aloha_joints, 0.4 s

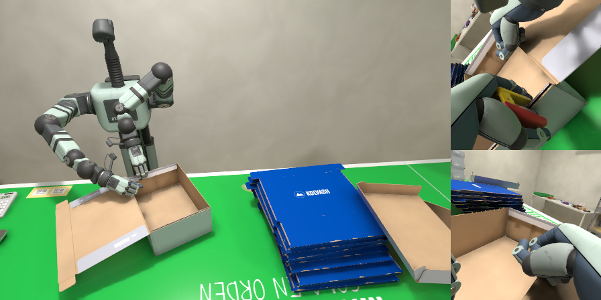R joints 98 10 59 60 -3 -20 -31, 634 105 117, -16 68 -72, 84 48 27, 0, tips 29 55 86, 17 35 54, 5 34 54, -9 31 49. L joints 132 8 51 105 62 -2 19, 518 91 114, -6 0 -100, -94 -33 6, 41, tips 13 -13 105, 17 -66 105, 3 -67 105, -10 -60 103. Torso joints 764. Base. Camera 1448 274 766, -83 16 -53, 20 98 -1
[2.312, 0.140, 0.884, 1.833, 1.085, -0.026, 0.331, 0.51, 0.013, -0.013, 0.105, 0.017, -0.066, 0.105, 0.003, -0.067, 0.105, -0.010, -0.060, 0.103, 1.707, 0.179, 1.030, 1.047, -0.059, -0.354, -0.535, 0.00, 0.029, 0.055, 0.086, 0.017, 0.035, 0.054, 0.005, 0.034, 0.054, -0.009, 0.031, 0.049, 0.764, 0.000, 0.000, 0.000]

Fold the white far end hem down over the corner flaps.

[2.312, 0.140, 0.884, 1.830, 1.084, -0.028, 0.328, 0.32, 0.013, -0.017, 0.104, 0.018, -0.064, 0.105, 0.003, -0.065, 0.105, -0.010, -0.060, 0.103, 1.692, 0.174, 1.031, 1.033, -0.059, -0.365, -0.530, 0.00, 0.029, 0.055, 0.085, 0.017, 0.035, 0.054, 0.005, 0.033, 0.053, -0.009, 0.032, 0.050, 0.764, 0.000, 0.000, 0.000]
